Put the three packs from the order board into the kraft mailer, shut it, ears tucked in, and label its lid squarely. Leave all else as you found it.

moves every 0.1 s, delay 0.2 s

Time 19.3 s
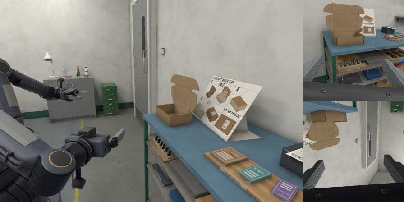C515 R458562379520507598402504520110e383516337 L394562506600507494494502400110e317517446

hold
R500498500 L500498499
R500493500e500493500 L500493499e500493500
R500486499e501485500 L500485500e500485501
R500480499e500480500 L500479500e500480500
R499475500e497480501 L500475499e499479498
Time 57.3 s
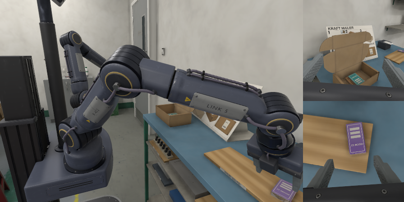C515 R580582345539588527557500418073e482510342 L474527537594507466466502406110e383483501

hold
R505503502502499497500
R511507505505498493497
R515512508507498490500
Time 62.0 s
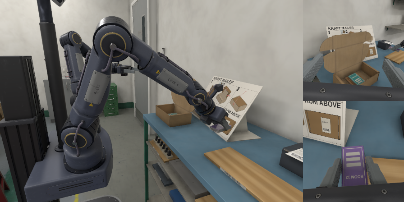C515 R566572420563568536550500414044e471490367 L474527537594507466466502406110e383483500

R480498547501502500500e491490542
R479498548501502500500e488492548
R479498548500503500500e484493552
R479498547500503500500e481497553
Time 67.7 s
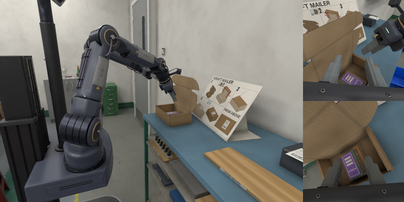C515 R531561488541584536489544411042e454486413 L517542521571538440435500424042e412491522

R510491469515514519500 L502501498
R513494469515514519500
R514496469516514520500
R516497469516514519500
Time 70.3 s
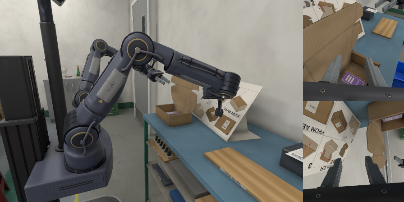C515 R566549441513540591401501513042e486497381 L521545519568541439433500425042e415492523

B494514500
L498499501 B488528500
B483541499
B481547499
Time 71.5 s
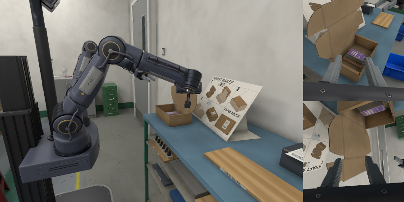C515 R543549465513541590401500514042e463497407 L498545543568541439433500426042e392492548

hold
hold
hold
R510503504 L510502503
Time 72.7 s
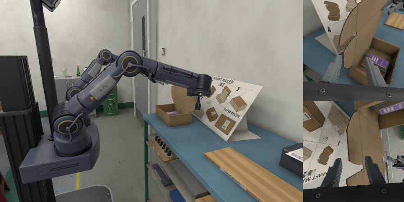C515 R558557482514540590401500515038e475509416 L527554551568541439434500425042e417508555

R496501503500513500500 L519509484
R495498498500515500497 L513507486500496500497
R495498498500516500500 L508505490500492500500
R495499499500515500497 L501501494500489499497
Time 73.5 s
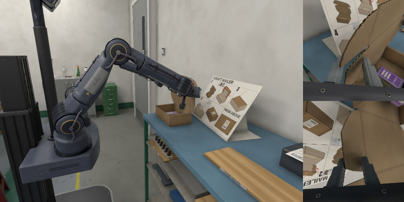C515 R555558483548540578415500552027e462496416 L535558544580540456452500412029e417504551

R494498502500515500500 L495499496500485500500
R494498503501515500497 L497499496500486500497
R493498503500514500500 L497499495500486500500
R490499506499508502497 L497499495500489500497
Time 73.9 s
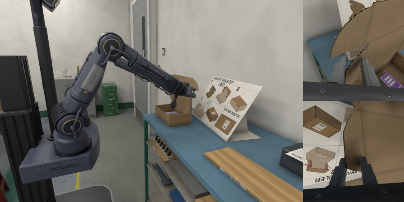C515 R553558483565540564430500571022e456492415 L533558544588541475473500404024e411499549

R487499509498503503500 L498500494500492500500
R486499510497500503497 L500501494500492500500e494515524
R489500510497500503500e505503487 L498501493499493500497e493524534
R495501506e508504488 L498500496499496500500e496518524
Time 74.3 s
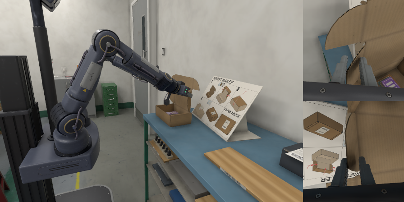C515 R548558487568546557436500576017e452490416 L532558542591541491490500401019e408501553

Re505503495 Le500507508
Re502501499
Re502501500
Re502501500
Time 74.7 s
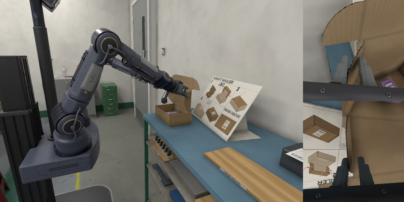C515 R548558487568547556436500577017e454491413 L531558542591542493492500400019e406505559

Re501501500 L500499498500501500497
Re501501501
Re501501501
Re501501500
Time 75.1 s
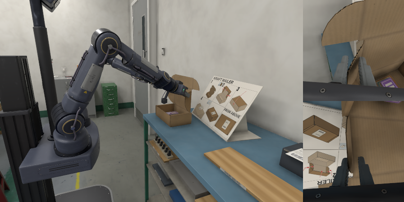C515 R548558487568547557436500577017e454491413 L532559542590542492491500400016e407504558

R499499500e501500500
Re501500500
L499499499
hold
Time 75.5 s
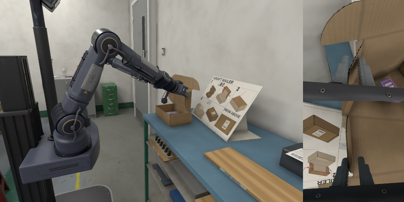C515 R548558488568547557436500577017e454491413 L532559542591542492491500400016e407504558

hold
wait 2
L499500498500499500500
R497500501499500502500 L497500495500496500500
R497499501497500503500 L495498492500493500497e499514515
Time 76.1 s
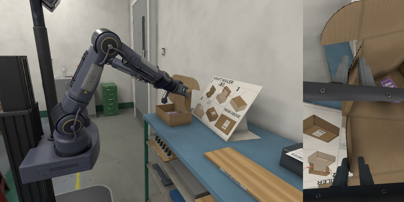C515 R548558488568547557436500577017e454491413 L532559542591542492491500400016e407505559

R498497500497500503500 L495496487500494503500e502501500
R497496500497499503500e514511478 L496495484500496507500e505488484
R496496500497499504500e513511482 L497495485500498511500e506489484
R497497501497500504500e510509489 L498497490500499513500
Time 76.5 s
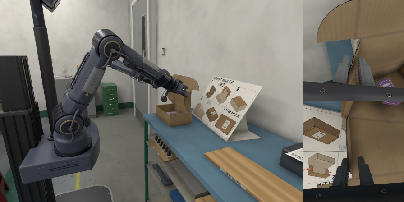C515 R547558488566552555436500577017e459494404 L530558538589545499499500400016e407505559

R497498502497500504500 L498497493500500515500
R497498502497499504500 L499497492500501515500
R497498502497499503497 L500496492500501515500
R497499503497500503500 L500496493500501515497
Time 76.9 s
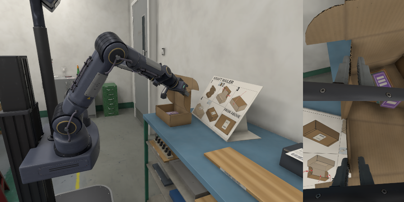C515 R546557488562559552436500577017e462497401 L529557535578562501502500400014e411506557

R497499503497500504500 L501496494499501512496
R497498503497499504500 L500497494499501510500
R498498503497499504500
R497499503497499504500
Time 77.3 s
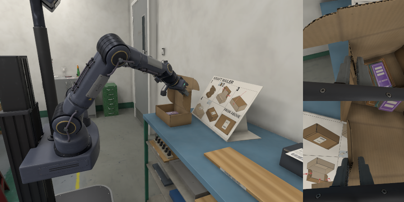C515 R546557489559565549436500577014e464499401 L530557533564577501501500400010e418509556

R497499504497499504500 L500497497
R497498504497499504497
R497498504498499503496 L500498497500501500504
R496498505498499503500
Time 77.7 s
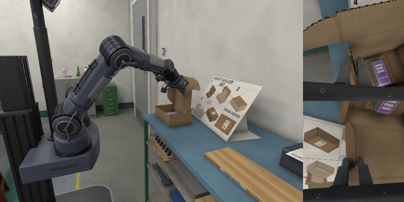C515 R546557489554571544436500577014e466500402 L530557533561579501501500400010e418509555

R496498506497499504500
R496498506497498504500
R495498506498498504500
R496498504498498503500 L500498498500500499497
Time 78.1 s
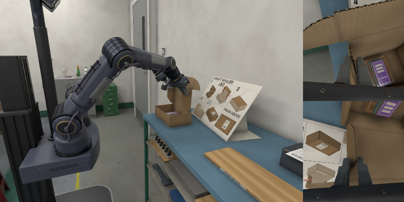C515 R546556489551576541437501577012e467501405 L530556532561579501501501400015e419509555

R496498505499498502500
R497498504
L500498498499501499508
hold
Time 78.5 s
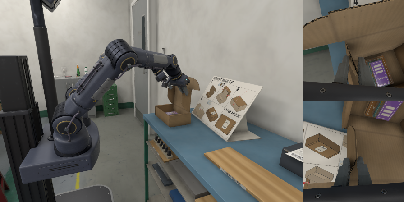C515 R546556489547579539436500577012e468502406 L530556532561579501501501400015e419509555

L500498497500501499508
L500498497500501499500
hold
hold
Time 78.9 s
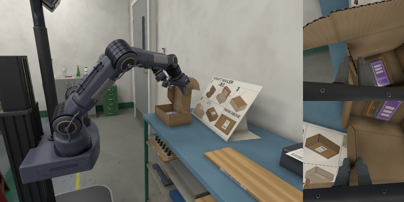C515 R546556489547579539436500577012e468502406 L530556533561579501502501400014e419509555

hold
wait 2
R491501502502499497500 L495501494501501496500
R486504499503499493500 L489503492502501493500
R481506497503499492500 L484506491502502491500
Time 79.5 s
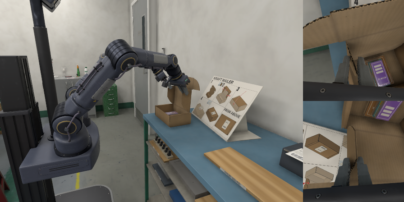C515 R544557489550577540436502577013e467501405 L528557532564577503502502400014e417508555

R481508497504499492500 L484508491502502491500
R482510498504498492500 L485510491503501492500
R482512498503498491500 L485513491503501492500
R483515498503499491500 L486515491503501492500
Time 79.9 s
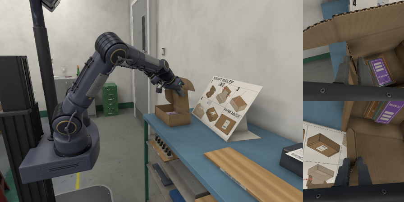C515 R538560486560568543437506577012e459495402 L522560530573568506502507400013e408502555

R484516498504499492500 L487516492502501492500
R487516499503498494500 L489516493502502493500
R488516500502498495500 L491515494502502494500
R488516500502498495500 L492515494502501494500
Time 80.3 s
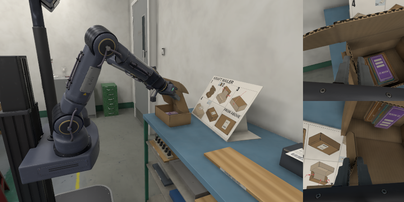C515 R533564485567559545438511578012e452490405 L517564528580559508503510401013e404498551

R488518499502498494500 L491517494502501494500
R489520500503498493500 L491518494503502493500
R490520501504498493500 L492519494503502492500
R490521501504498493500 L493519495503501491508
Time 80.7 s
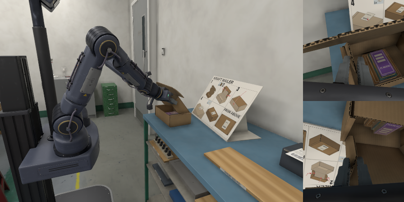C515 R529570483573550547440515578012e456493401 L513571527586551511504514401013e405500555

R491520501503498492500 L494519495503501491500
R492520501503498492500 L495518495502501491500
R493518502503498492500 L497517495502502491500
R494514502502498494518 L498513496502502493518
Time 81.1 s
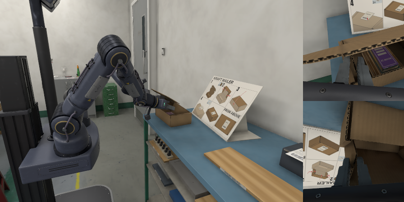C515 R526579482579536550442518579012e467502399 L510579525592537513507518402012e411510562

R495507502501498497500
R496501503 L499500497
R497498503 L500498497
R498500501 L500498498
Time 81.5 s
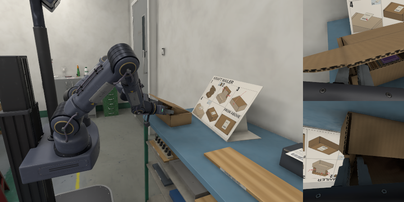C515 R525581483580532551442519579012e471506399 L509582525594533513507520402028e414516565

hold
hold
hold
hold
hold
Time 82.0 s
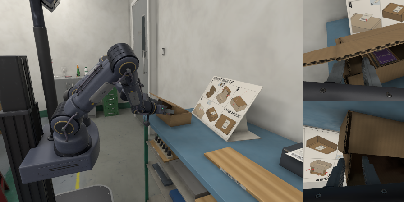C515 R525582483579532552441519578030e471506399 L510582525594532512506519402030e413516565

hold
hold
R499500499
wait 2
R498499498500500500505 L497499499500500500504
R491496492 L488497498
R482493485500499500511 L477493497501501500511
R475490482497496498500 L469490498504504501500
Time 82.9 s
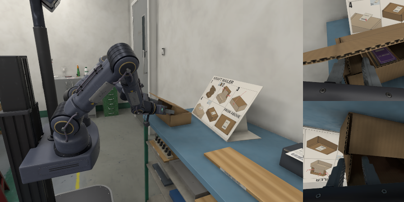C515 R523581482579532552441519578030e470505398 L508581524594533512506519402030e412515565

R474488482492493496504 L468488497508507502511
R478487486487487495500 L475487497513513504500
R484487491482482493504 L482487496518518506504
R487487493479480492500 L485487496521520508500
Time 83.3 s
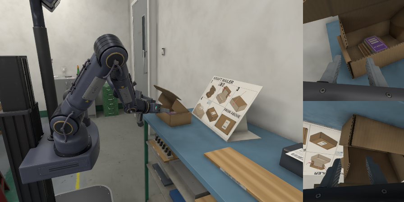C515 R513576474575534557434531568045e458497391 L495576523594534506494531405045e399505563

R487487494480480492504 L486488496521520508504
R487487493480480492500 L486487497521521507500
R486488493480479492504 L485488497520520507504
R488490493483482493500 L487490498517517506500
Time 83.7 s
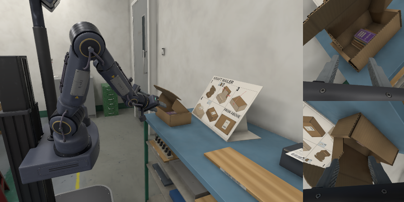C515 R507570471559547566423558527057e443490386 L488570522588547488459559430057e384493553

R491493494486486495500 L490492498514514505500
R492493496487488495504 L491493499513513505504
R492492494487487494500 L490491498514513505500
R491490493486485494500 L488490498515514505500
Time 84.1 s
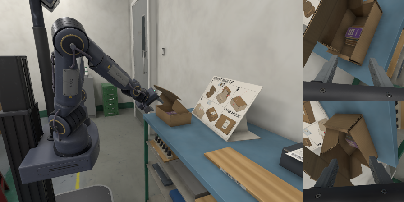C515 R504568469550556566425567500061e436489379 L485567521581556482443567452061e375489547

R492489493485484494500e498509482 L489490498516516506500
R494486496482482493500e502507489 L493488501518518507500
R499484499480480492500e511508492 L499485502519520507500
R507483501480480491503e521510497 L506482503520520507503
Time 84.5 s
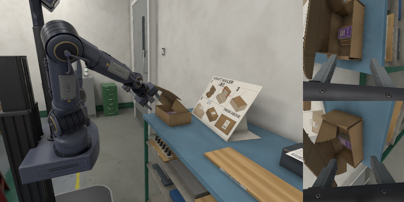C515 R501562466539569561439569461061e435493371 L481562521569569479428569490061e370487542

R512481504480480492500 L511481505521520507500
R515480506479480492500 L514480507521521507500e524511521
R516480506479479492500 L516480508521521507500e530513522
R517479505479479491503 L516479508521520507500e534513517
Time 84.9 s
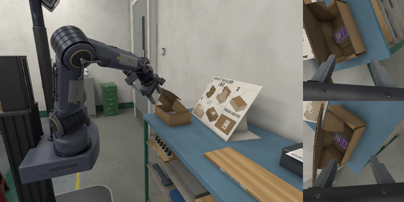C515 R505555468532580550461560430061e446498372 L485555523557580482425560528064e377490548

R517479504479480491500 L516479507521520507500
R516479504479480492500 L515479508521520507500
R516480505481481492500 L515480508520519507500
R513484503484485493500 L512484505516515506500
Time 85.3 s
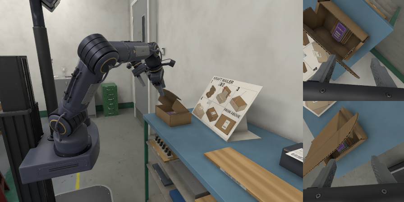C515 R513546470529590533493536407064e460501382 L492546527544590494434537566064e392495553

R509488502489490495500 L508489504512510504500
R504493501494495497500 L503493502506505502500
L500497500502502500500
R499500500500500500500
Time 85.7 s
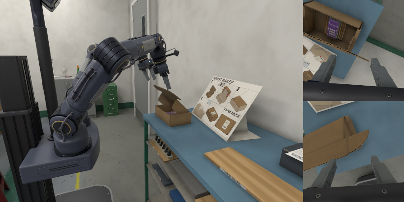C515 R518541471531592521512519402064e465502390 L497541529538593504445519581064e401497552

hold
R501500500 L502501501
R511502505 L511503505500499501500
R521507509500499500500e519514513 L520508508
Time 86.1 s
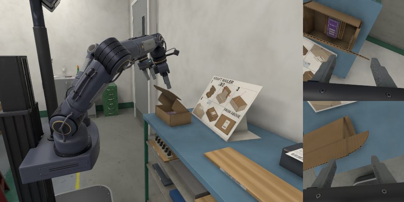C515 R519541472531592522511519402064e465502390 L498541529538592504445519582064e401497552

R525516511500498501500 L523517510499499500500
R522524510 L520525509
R513529506501500498500 L511530505501499498500
R504531501501500497500 L502532501502499497500e500506508
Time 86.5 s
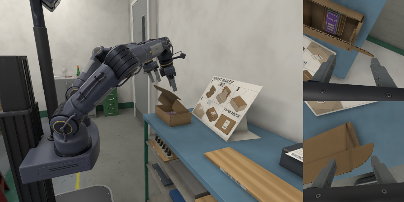C515 R528548476529593522513519403064e473509396 L506548533537593503444519581064e410502553

R493530496502500495500 L491529496502500495500
R486528494504500493500e492499478 L485527494502500493500
R484527493504501492500e490498478 L483527494502500491500
R486527494504501493500 L486527495501500491500
